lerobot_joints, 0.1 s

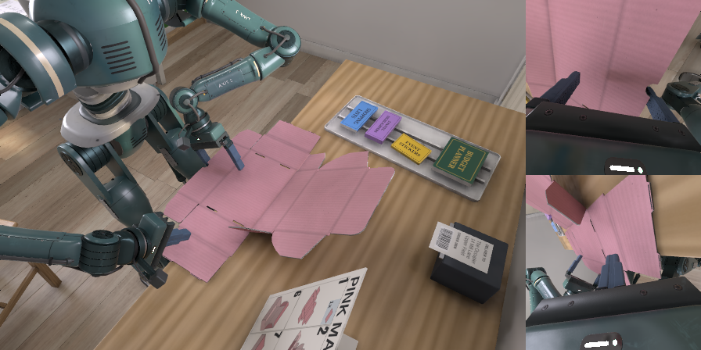R joints 30 76 -58 111 120 -43 15, 375 -220 48, 14 76 -64, -11 -63 -77, 0. L joints 68 15 -113 127 29 -98 29, 308 26 12, 52 0 -86, -86 1 -52, 110. Torso joints 387. Base. Camera 753 -505 744, -34 57 -75, 85 52 0
{"right_j1.pos": 30.4, "right_j2.pos": 75.6, "right_j3.pos": -57.9, "right_j4.pos": 111.3, "right_j5.pos": 119.6, "right_j6.pos": -42.7, "right_j7.pos": 14.8, "right_grip.pos": 0, "left_j1.pos": 68.1, "left_j2.pos": 15.3, "left_j3.pos": -112.5, "left_j4.pos": 127.4, "left_j5.pos": 28.9, "left_j6.pos": -97.6, "left_j7.pos": 28.5, "left_grip.pos": 100, "t1.pos": 387.2, "forward.pos": 0.0, "left.pos": 0.0, "turn_left.pos": 0.0}

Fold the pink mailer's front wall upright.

{"right_j1.pos": 30.3, "right_j2.pos": 75.6, "right_j3.pos": -57.9, "right_j4.pos": 111.3, "right_j5.pos": 119.6, "right_j6.pos": -42.7, "right_j7.pos": 14.8, "right_grip.pos": 0, "left_j1.pos": 66.5, "left_j2.pos": 14.3, "left_j3.pos": -116.6, "left_j4.pos": 122.4, "left_j5.pos": 21.1, "left_j6.pos": -95.4, "left_j7.pos": 29.5, "left_grip.pos": 100, "t1.pos": 387.3, "forward.pos": 0.1, "left.pos": 0.0, "turn_left.pos": 0.0}
